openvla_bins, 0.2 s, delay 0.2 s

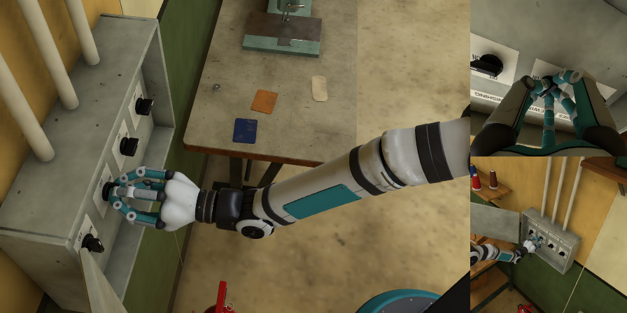R -211 67 831, -99 -13 10, -14 38 -91, 8, tips 0 -9 145, 22 -5 145, 3 11 146, -8 14 142, -11 -7 145. Camera 2004, 0 -58 -82

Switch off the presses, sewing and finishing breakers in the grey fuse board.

128 128 128 152 131 126 14 128 128 128 128 128 128 129 127 128 126 128 128 128 128 128
